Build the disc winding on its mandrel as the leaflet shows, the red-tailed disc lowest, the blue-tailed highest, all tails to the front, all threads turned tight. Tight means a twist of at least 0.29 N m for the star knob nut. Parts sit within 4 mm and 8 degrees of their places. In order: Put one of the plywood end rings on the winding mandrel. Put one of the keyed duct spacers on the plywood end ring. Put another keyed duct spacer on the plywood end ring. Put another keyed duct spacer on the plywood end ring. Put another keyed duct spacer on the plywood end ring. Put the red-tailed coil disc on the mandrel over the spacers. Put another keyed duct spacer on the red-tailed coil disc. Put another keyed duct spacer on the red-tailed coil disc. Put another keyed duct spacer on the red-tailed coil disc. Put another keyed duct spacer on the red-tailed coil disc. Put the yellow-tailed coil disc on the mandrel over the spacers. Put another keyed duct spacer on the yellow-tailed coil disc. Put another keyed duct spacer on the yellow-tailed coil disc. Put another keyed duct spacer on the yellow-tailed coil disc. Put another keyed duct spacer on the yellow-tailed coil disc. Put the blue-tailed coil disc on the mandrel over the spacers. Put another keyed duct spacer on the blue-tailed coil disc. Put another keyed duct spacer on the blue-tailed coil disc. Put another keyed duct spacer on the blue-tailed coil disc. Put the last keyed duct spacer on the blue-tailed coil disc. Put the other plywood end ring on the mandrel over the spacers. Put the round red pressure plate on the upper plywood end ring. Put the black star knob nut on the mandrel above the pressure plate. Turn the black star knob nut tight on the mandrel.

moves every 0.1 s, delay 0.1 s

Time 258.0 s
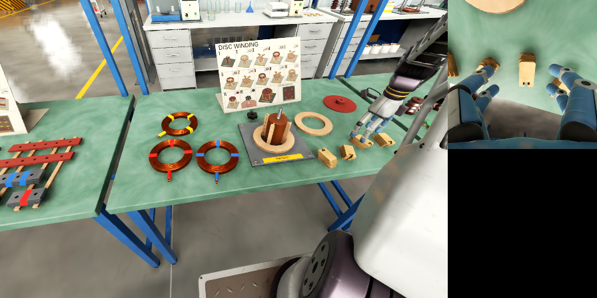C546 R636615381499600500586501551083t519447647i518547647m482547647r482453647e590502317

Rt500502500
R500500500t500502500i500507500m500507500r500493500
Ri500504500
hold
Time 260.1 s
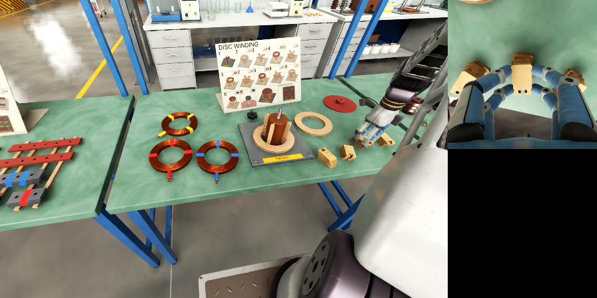C546 R636620381500600501587500549027t519478646i518521646m482521646r482479646e591503318

R469472505500496500500
R454471507500495500500
R447472508499494501500
R443473509499493501500
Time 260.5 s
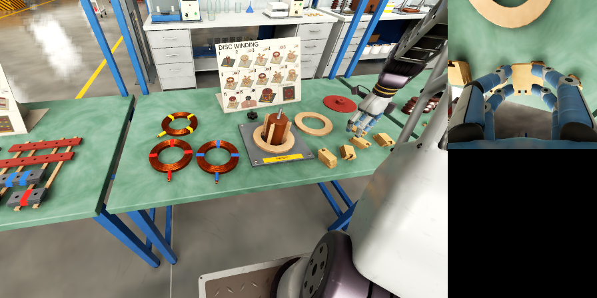C546 R620609383500600501584500555026t519478646i518520646m482521646r482479646e580494315

R443473509500493501500
R442472509500493500500
R443473509500493500500
R442473509500492501500
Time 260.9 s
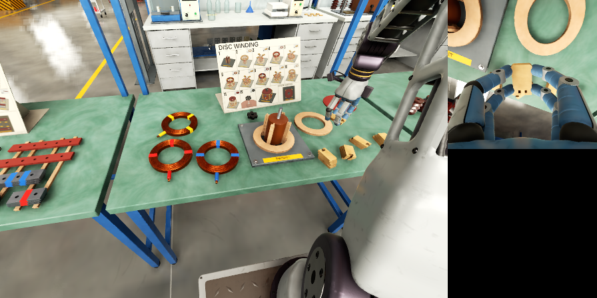C546 R596597387500600500578499563026t519478646i518520646m482521646r482479646e566487311

R443473508500492501500
R442474509499492501500
R442474509500493501500
R441477510500493501500
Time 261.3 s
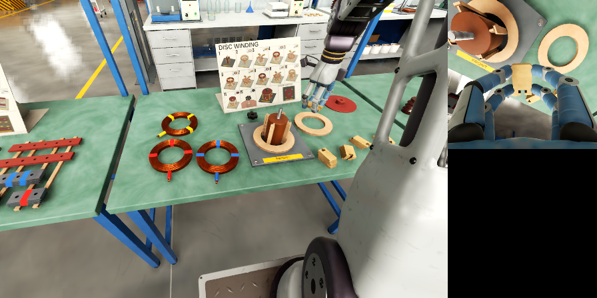C546 R572587390500600500570500571026t519478646i518520646m482521646r482479646e555483308

R440482509500493500500
R439492510499493500500
R440502509500493501500
R449516508500493501500
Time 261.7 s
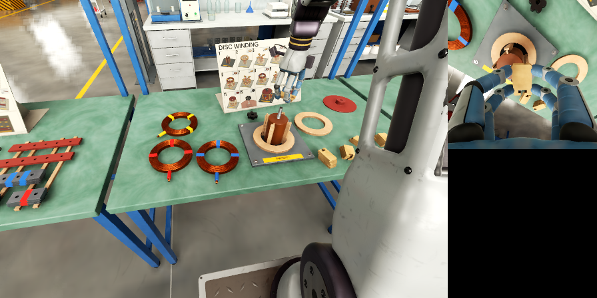C546 R547582394500600500563500578026t519478646i518520646m482521646r482479646e545482308

R464529505500495501500
R479534503500496501500
R490531501
R495521501500498500500
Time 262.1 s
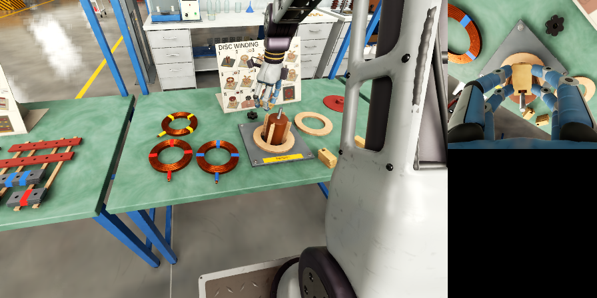C546 R537594396499600500558501581026t519478646i518520646m482521646r482479646e541486314

R499510500500499500500
R500502500
hold
hold
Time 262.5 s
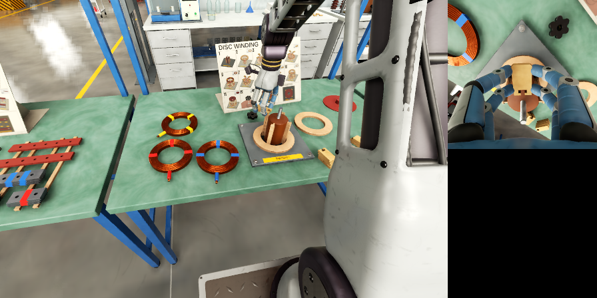C546 R536597396499600500557501582026t519478646i518520646m482521646r482479646e541487315

R500502500500501500500
R500504501500502500500
R500505501
R500505501
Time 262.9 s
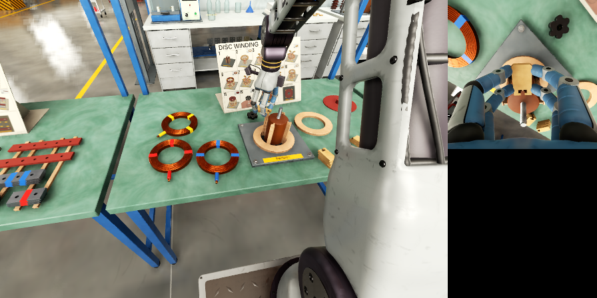C546 R536598396499600500559501581026t519478646i518520646m482521646r482479646e541487316

R500506500
R500507500
hold
hold
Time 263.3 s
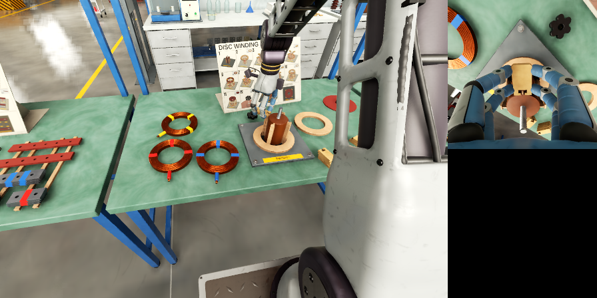C546 R536601396499600500559501581026t519478646i518520646m482521646r482479646e541488317

hold
hold
R499514500
R499529500
R500539500
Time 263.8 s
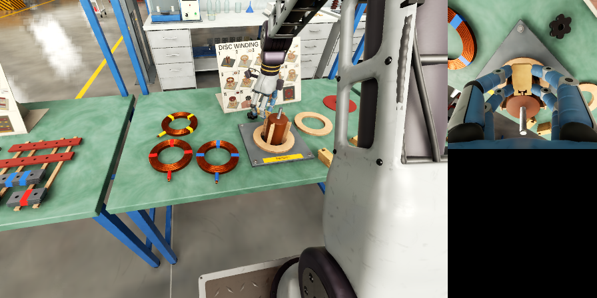C546 R536604396499600500559501581026t519478646i518520646m482521646r482479646e541490319

R500537499
R500532500
R500524500
R500513500
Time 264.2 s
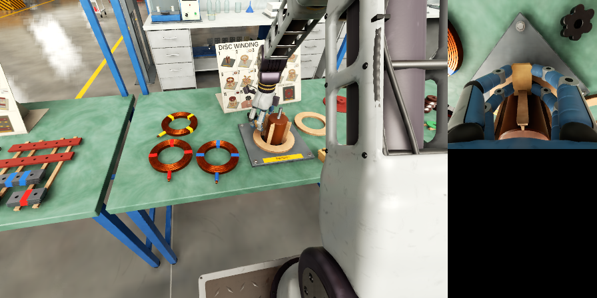C546 R536618396499600499559501581026t519478646i518520646m482521646r482479646e540495326

hold
hold
hold
R500501500t500509497i500486495m500486495r500514495
Rt500499500i500499500m500499500r500501500
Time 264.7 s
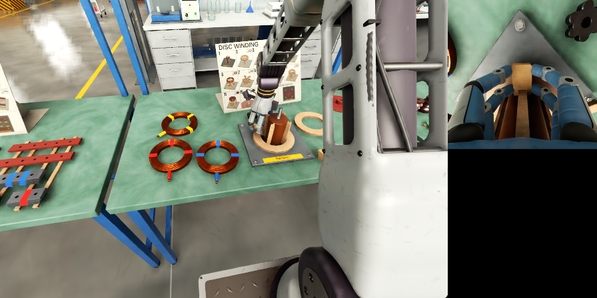C546 R536620396499600500559501581026t519478646i518520646m482521646r482479646e540496326

Ri500501500m500501500r500499500
R500499500
Rt500500499i500501500m500501500r500500499
R500498500t500499500r500499500
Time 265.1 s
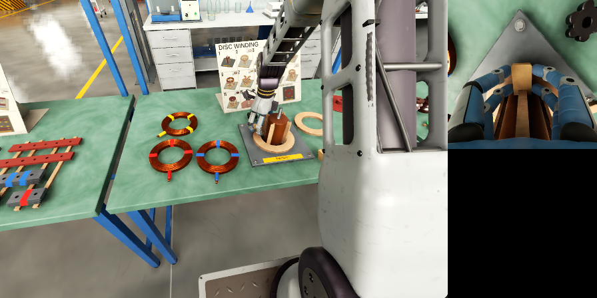C546 R536620396499600500559501581030t519476646i518523647m482523647r482477647e540496326

Rt500495500i500505500m500505500r500495500
Rt500491500i500510499m500509499r500491500
Rt500489500i500512500m500511500r500489500
Rt500489500i500512500m500512500r500489500
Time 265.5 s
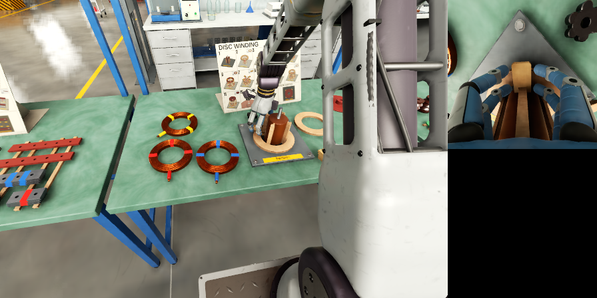C546 R536620396499600500559501581047t519468646i518530646m482530646r482469647e540495326

Rt500489500i500512500m500512500r500489500
Ri500509500m500509500r500491500
R500496500t500501500i500501500m500501500r500499500
R500482500t500499500i500502500m500502500r500498500
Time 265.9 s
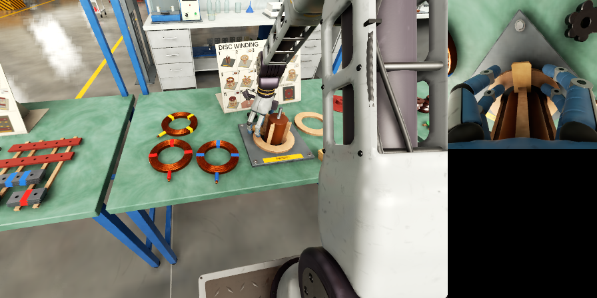C546 R536620396499600500559501581067t519458646i518541647m482541647r482459647e540495326

R501466500t500496500i500504500m500504500r500496500
R501451500t500491500i500509500m500509500r500491500
R503443499500502500500
R511440496500507500500
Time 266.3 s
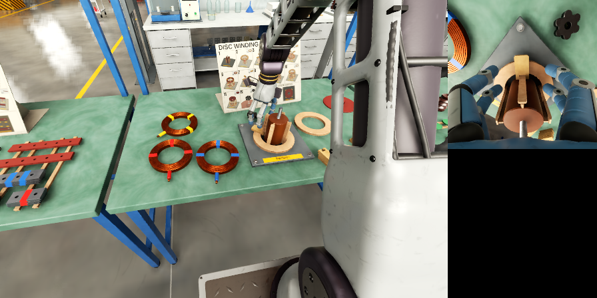C546 R536602396499600500559500580079t519452647i518547647m482547647r482453647e541488317

R522445492500512500500
R536456487500516500500
R548470482499519500500
R556485479499521500500
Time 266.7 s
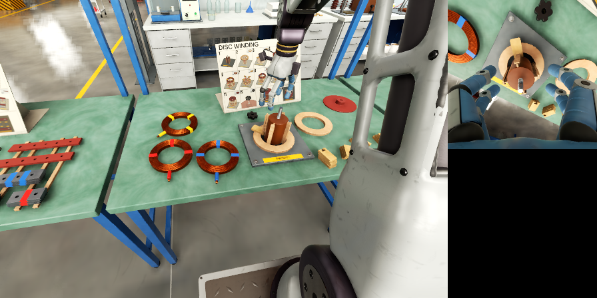C546 R550583391499600500575501566082t519451647i518549647m482549647r482451647e547481306

R558497478500522500500
R558508478500523499500
R557516479500523499500
R554525480499523500500
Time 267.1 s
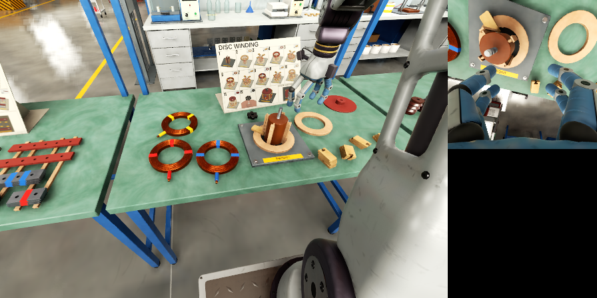C546 R574585382499600501592501539082t519451647i518549647m482549647r482451647e555479301

R552531480499524500500
R550535481500524499500
R550534481500523499500
R549534482500521499500
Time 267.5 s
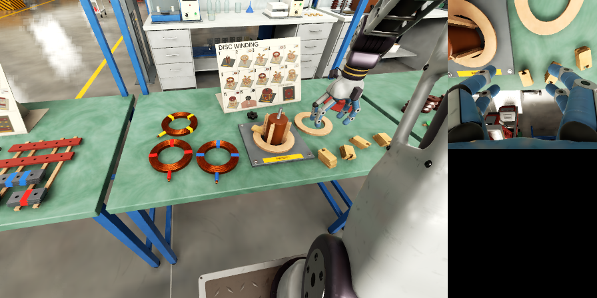C546 R595598374499600500600501506082t519451647i518549647m482549647r482451647e565482303

R547532482500519499500
R541529484500516499500
R535525487500514499500
R525522490500510499500
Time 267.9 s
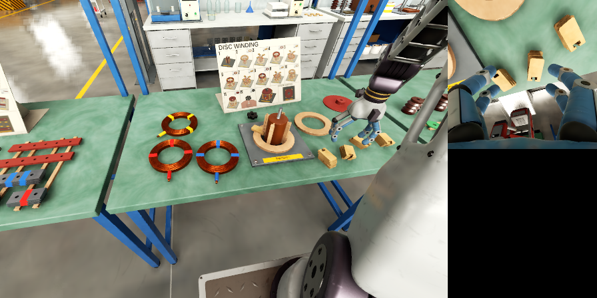C546 R612611368499600500598501482082t519451647i518549647m482549647r482451647e576487307

R517517493500507500500
R508510497
hold
R499500500500500499500
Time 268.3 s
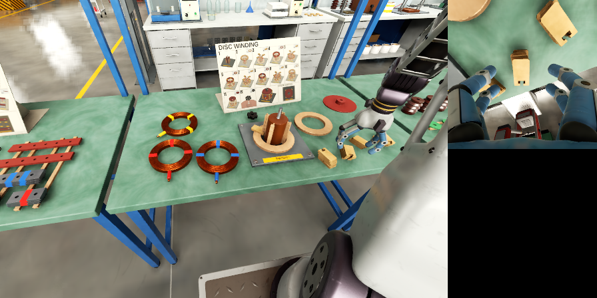C546 R617615366499600500597501475082t519451647i518549647m482549647r482451647e579489308

hold
hold
R499509501t500504500i500498500m500498500r500502500
R498517500t500507500i500494500m500494500r500506500
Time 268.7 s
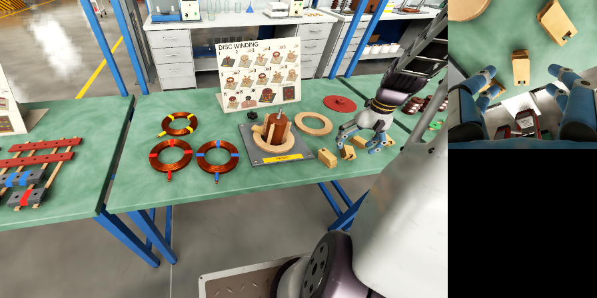C546 R616616366500600500597500475081t519452647i518549647m482549647r482451647e579489309

R498520500t500510500i500491500m500491500r500509500
R499514500t500510500i500489500m500489500r500511500
R500509500t500509500i500488500m500488500r500512500
Rt500510500i500488500m500488500r500512500
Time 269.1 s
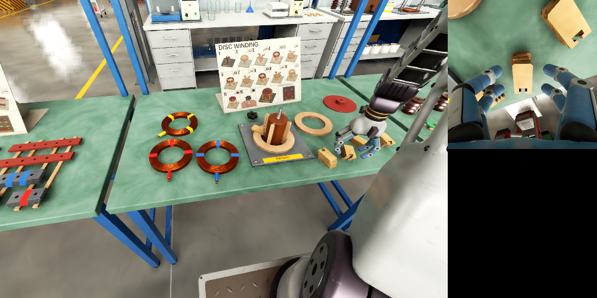C546 R616623366500600500597500475058t519463647i518538647m482538647r482462647e581492311

Rt500510500i500488500m500488500r500512500
Rt500511500i500488500m500488500r500512500
Rt500511500i500488500m500488500r500512500
Rt500502499i500497499m500497499r500503499
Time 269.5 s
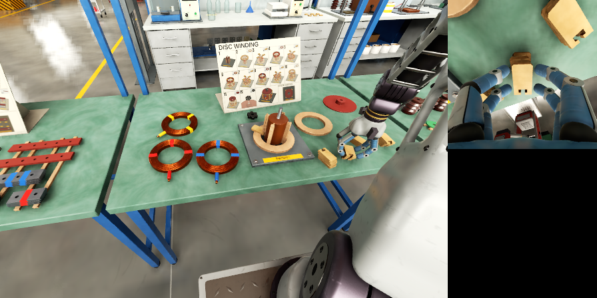C546 R616623366500600500597500475031t519476647i518524647m482524647r482476647e581492311

Rt500506499i500492498m500492498r500508498
Rt500505498i500492497m500492497r500508497
R499498501t500508498i500489497m500489497r500511497
R496489503t500512496i500482494m500482494r500519494
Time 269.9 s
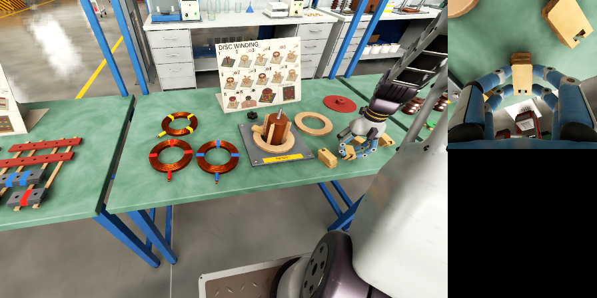C546 R616623366500600500597500475028t519478646i518522646m482522646r482478646e581492311

R490479506500501500500t500517494i500475490m500475490r500525490
R477471514500504500500
R463470523500507500500m500475490r500525490
R452470529500509500500t500517493
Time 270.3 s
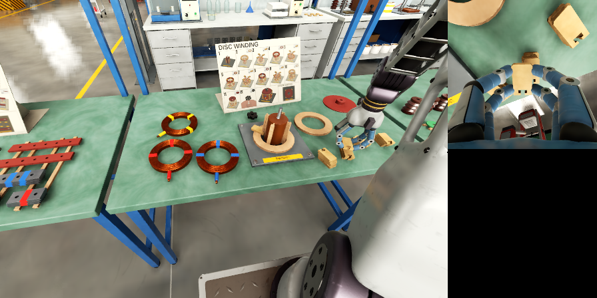C546 R607612372500600500596500470026t519479646i518521646m482521646r482479646e574488309

R448470532500510500500
R446471533500511500500
R446471533500511500500
R446474532500511501500
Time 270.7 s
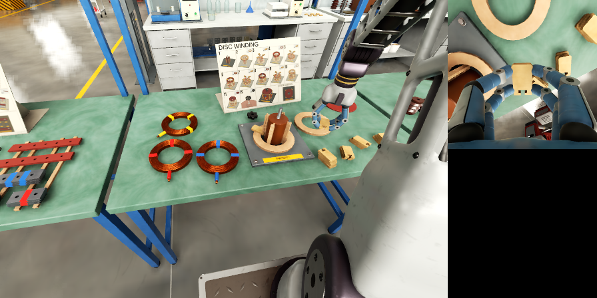C546 R585600385501600500590500456026t519479646i518521646m482521646r482479646e562485310

R447477532500510501500
R451486530500509501500
R456495527500507500500
R468507519500505500500
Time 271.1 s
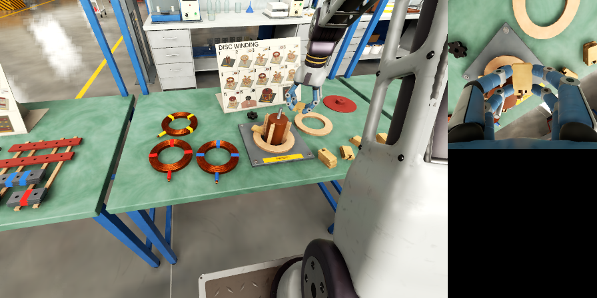C546 R565594397500600500584500445026t519479646i518521646m482521646r482479646e553487315

R479514512500503501500
R491512506500502501500
hold
hold
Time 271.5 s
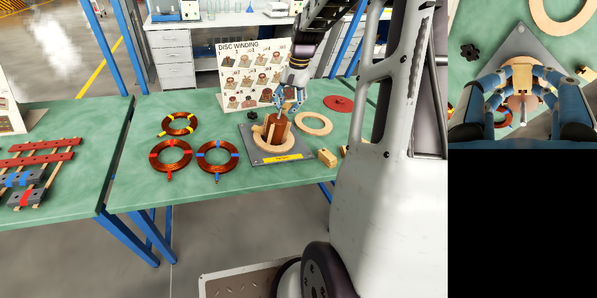C546 R559597400500600500582500442026t519479646i518521646m482521646r482479646e551489319

hold
R500504499
R500507499
R500509500
R500509500
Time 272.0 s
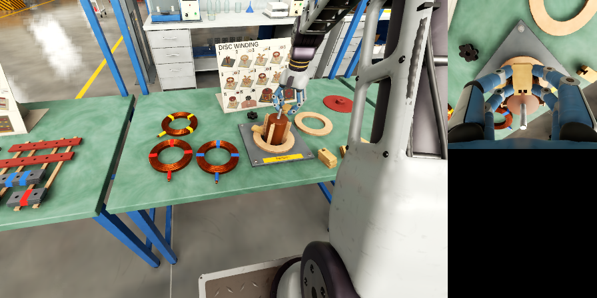C546 R559600400500600500582500442026t519479646i518521646m482521646r482479646e551490319

R500516500
R500525500
R500535500
R500539500
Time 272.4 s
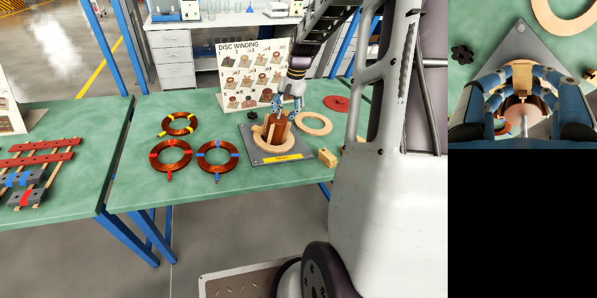C546 R559609400500600500582500442026t519479646i518521646m482521646r482479646e552493323

R500535500
R500526500
R500513500
R500505500
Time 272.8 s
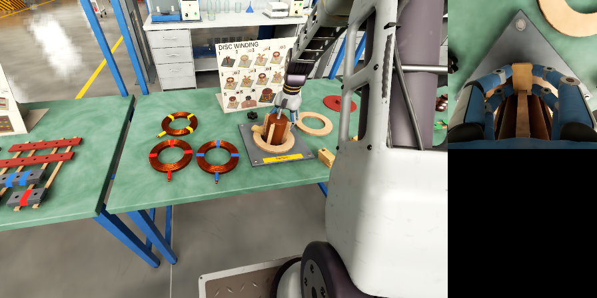C546 R559620400500600499582500442026t519479646i518521646m482521646r482479646e552498328

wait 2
Rt500509497i500487496m500487496r500513496
Rt500499500i500499500m500499500r500501500
Ri500501500m500501500r500499500
hold
R500499500t500500499i500501500m500500499r500500499
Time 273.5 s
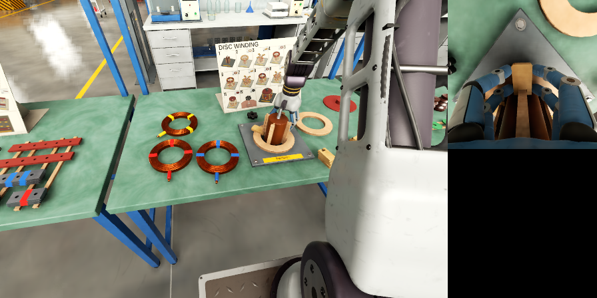C546 R559621400500600500582500442030t519477646i518523646m482523646r482477646e552498328

Rt500499500m500501500r500499500
R500499500t500495500i500505500m500505500r500495500
Rt500490500i500509500m500510500r500490500
Rt500488500i500512500m500511500r500488500
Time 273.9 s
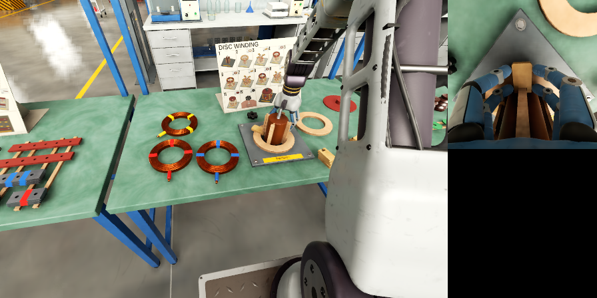C546 R559620400500600500582500442039t519472646i518527646m482527646r482473646e552498328

Rt500488500i500512500m500512500r500488500
Rt500489500i500512500m500511500r500488500
Rm500509500
R501497501t500500501i500501500m500501500r500499500
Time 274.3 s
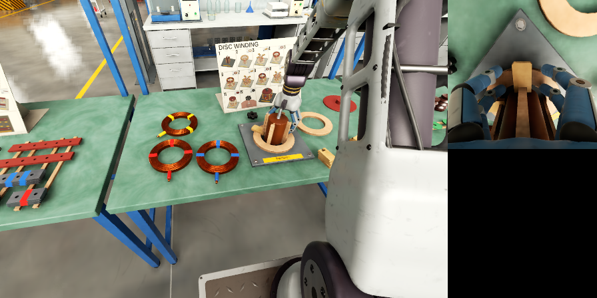C546 R559620400500600500582500442066t519458646i518541647m482541646r482459646e552498328

R504486506t500499500i500502500m500502500r500498500
R511476511t500496500i500505500m500505500r500496500
R528474516500498500500t500492500i500508500m500508500r500492500
R544480514500496500500
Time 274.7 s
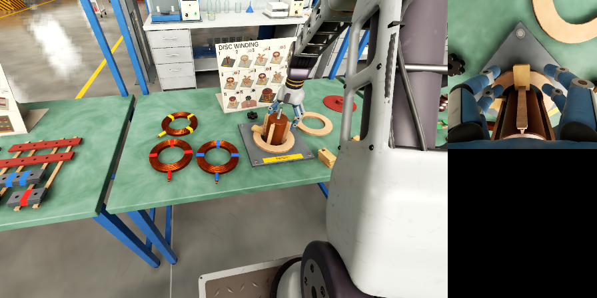C546 R564613404500600500582500443074t519455646i518545647m482545646r482455646e554497327

R556490503500493500500
R560498491500490500500
R562502485500488500500
R562502485500487500500
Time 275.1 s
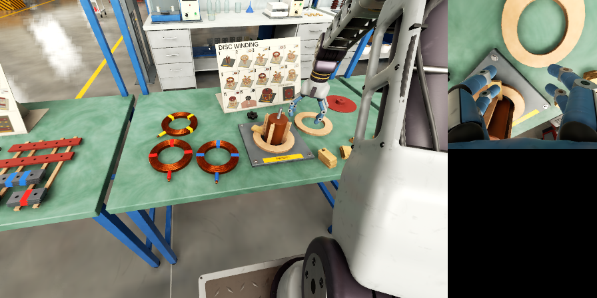C546 R588610402499600500589501454081t519452647i518548647m482548646r482452646e566498326

R562502485500487499500
R561503484500486499500
R561502484500486500500
R562502484500486500500
